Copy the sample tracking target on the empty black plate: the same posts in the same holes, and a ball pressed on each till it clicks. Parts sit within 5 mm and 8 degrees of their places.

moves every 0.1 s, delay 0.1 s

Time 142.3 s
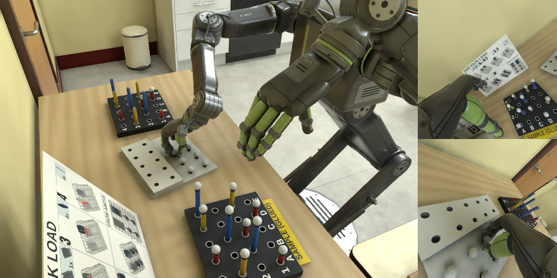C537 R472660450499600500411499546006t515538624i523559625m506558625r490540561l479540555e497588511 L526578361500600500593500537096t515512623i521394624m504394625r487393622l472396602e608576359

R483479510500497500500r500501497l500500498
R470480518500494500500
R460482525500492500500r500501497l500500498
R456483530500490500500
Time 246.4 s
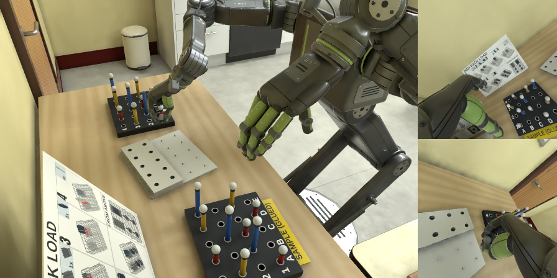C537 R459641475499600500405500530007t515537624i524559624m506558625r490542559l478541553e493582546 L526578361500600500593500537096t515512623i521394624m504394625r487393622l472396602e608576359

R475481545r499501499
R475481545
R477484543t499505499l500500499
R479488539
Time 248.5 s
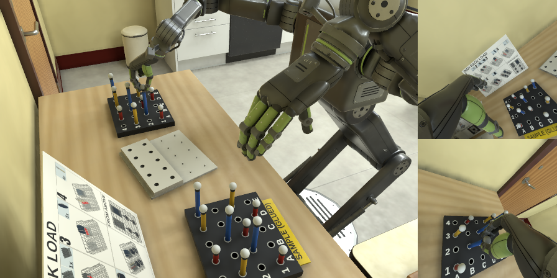C537 R443636505500600500405500530006t515537624i523559625m507558625r490543557l479541552e498581569 L526578361500600500593500537096t515512623i521394624m504394625r487393622l472396602e608576359

R500501501
R501501501
hold
hold
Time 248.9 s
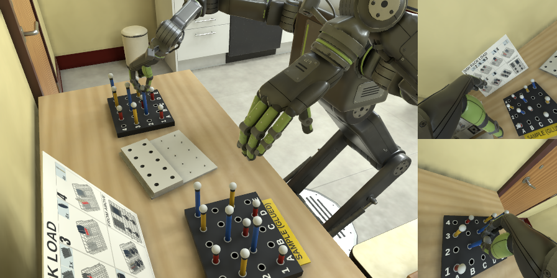C537 R442636506500600500405500530006t515537624i523558625m507558625r490543557l479541552e498581569 L526578361500600500593500537096t515512623i521394624m504394625r487393622l472396602e608576359

hold
R500500501t499503499i500499500m500497499
R500501501t499500500i500500501m500499500
R501501500t500498500i500502500m500502500
Rt500496500i500505500m500505500
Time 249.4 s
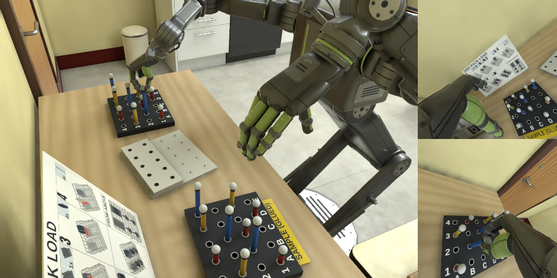C537 R442637506500600500405500530007t515536624i523559626m507558625r490543557l479541552e498581568 L526578361500600500593500537096t515512623i521394624m504394625r487393622l472396602e608576359

R501498499t500490500i500509499m500509500r500499502l500499502
R501495499i500507500r500498503l500499504
R501490499r500499503l500499503
R501487500r500497504l501498503
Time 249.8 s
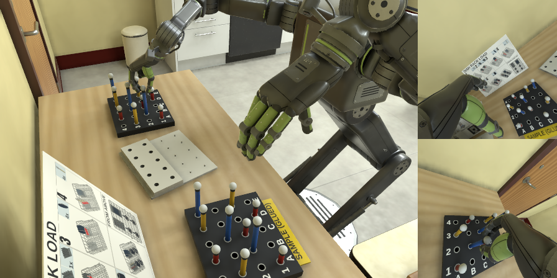C537 R442636505500600500405500530022t515529624i523566625m507566625r490542559l478540553e498581568 L526578361500600500593500537096t515512623i521394624m504394625r487393622l472396602e608576359

R501487501r500498504l501498503
R501490502
R500494502r500500502
R500497501r500500502l500500501
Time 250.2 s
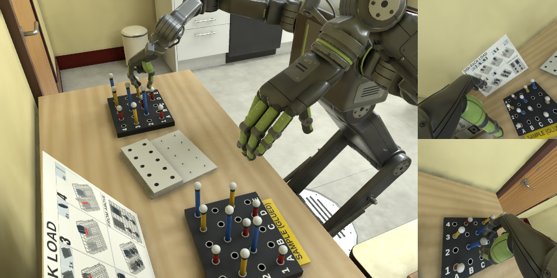C537 R443632505500600500405500530026t514526624i523567625m507567625r490539563l479538557e498579568 L526578362500600500593500537096t515512623i521394624m504394625r487393622l472396602e608576359

hold
Rl500501501
Rt501505500i500496500m500496500r500501501l500501501
R501498501r500501501l500501501
R501497501i500496500m500496500
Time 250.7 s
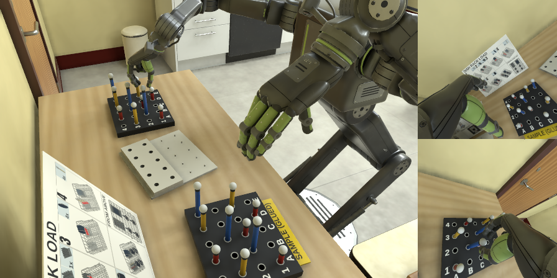C537 R442631505500600500405500530022t515528624i523565625m507565625r490540565l478539559e498579568 L526578361500600500593500537096t515512623i521394624m504394625r487393622l472396602e608576359

Rt500504500i500496500m500496500
Rt500503500i500496500m500496500
Rt500503500i500496500m500496500
R501500501t500504500i500496500m500495500
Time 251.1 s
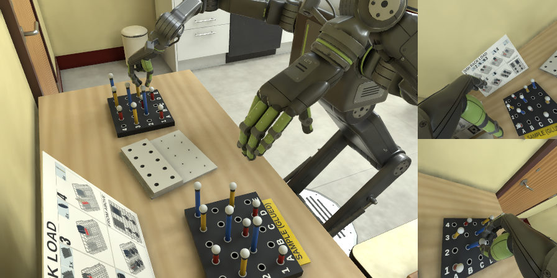C537 R443631505500600500405500530012t515533624i523560625m507560625r490540566l478539559e498579568 L526578361500600500593500537096t515512623i521394624m504394625r487393622l472396602e608576359

R501501501i500496500
R501503501i500499500m499500500
R500504501t500506498i500497499m499497499r500500499
R500505501t500502500i500499500m500499500r500500501
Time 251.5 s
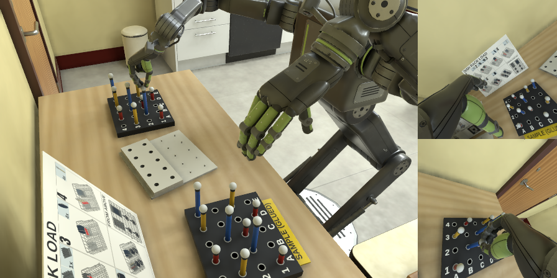C537 R443631505500600500405500530005t515536624i523557625m506557625r490540566l478539559e498579568 L526578361500600500593500537096t515512623i521394624m504394625r487393622l472396602e608576359

R501506501t500504499i500497499m500497499r500500499
R502507501t500505499m500497499r500500498l501500498
R502507501t500506498r500500497
R501507501r500500497l501500497
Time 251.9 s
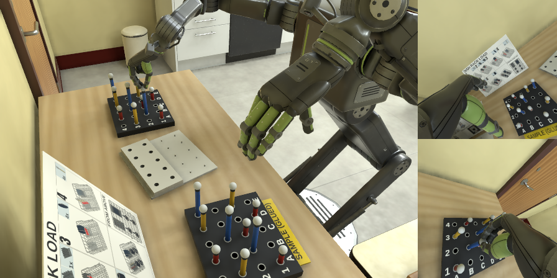C537 R442632505499600500405499530004t515537624i524556625m506556625r490540565l479539558e498580568 L526578361500600500593500537096t515512623i521394624m504394625r487393622l472396602e608576359

hold
Rr500501498l500501498
R502505502t500504499
R502498502t500501500i500499500m500499500r500500501l500500501
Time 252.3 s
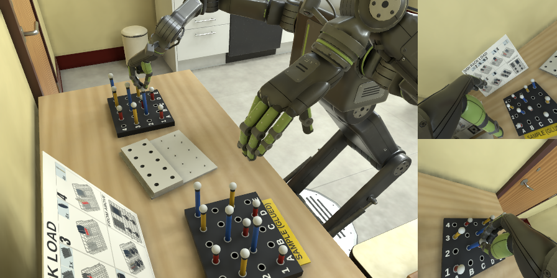C537 R442632505499600500405499530004t515537624i524556625m506556625r490541562l479540556e498580568 L526578361500600500593500537096t515512623i521394624m504394625r487393622l472396602e608576359

R503487502t500499500i500501500m500501500
R506471502t500497500i500503500m500503500
R511457503t500490500i500511500m500511500r500500501
R518453505t500478500i500519500m500520500r500500502l500500502
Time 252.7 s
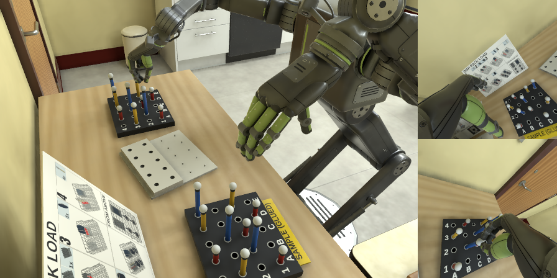C537 R444625505500600500405500530007t515535624i524558625m506558625r490540563l479539557e499577569 L526578361500600500593500537096t515512623i521394624m504394625r487393622l472396602e608576359

R523454506t500478501i500518501m500518501
R523459506t500484500i500516500m500515500r500500502
R520467506i500509500m500508500l500500501
R515480505
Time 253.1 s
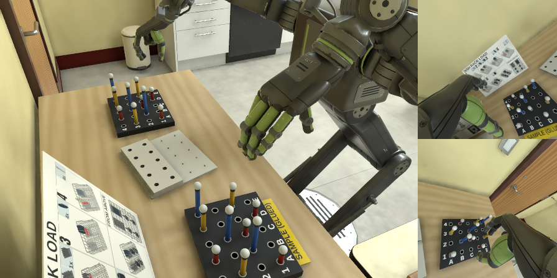C537 R453607508499600500405499530050t515513624i524579625m506579625r490540565l479539559e502570572 L526578362500600500593500537096t515512623i521394624m504394625r487393622l472396602e608576359

R510492503
R505499502
R502501501
R501501501
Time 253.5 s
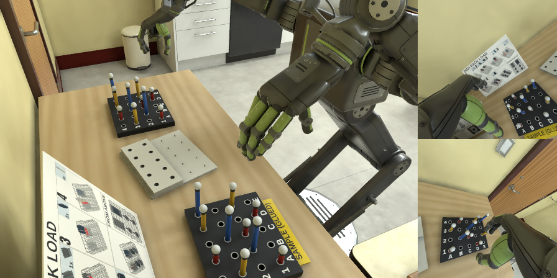C537 R456604509500600500405500530054t515512624i524581625m506582625r490540566l478539559e503568574 L526578361500600500593500537096t515512623i521394624m504394625r487393622l472396602e608576359

hold
R501500501
hold
hold
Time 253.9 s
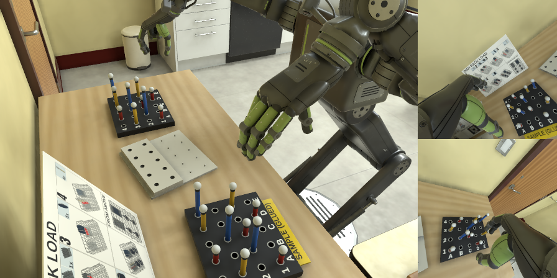C537 R456604509500600500405500530054t515512624i524581625m506582625r490540566l478539559e503569574 L526578362500600500593500537096t515512623i521394624m504394625r487393622l472396602e608576359

hold
hold
hold
hold
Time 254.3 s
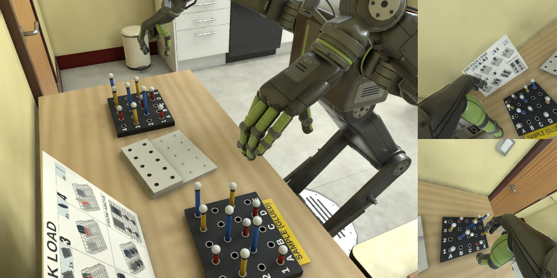C537 R456604509500600500405500530054t515512624i524581625m506582625r490540566l478539559e503569574 L526578362500600500593500537096t515512623i521394624m504394625r487393622l472396602e608576359

done
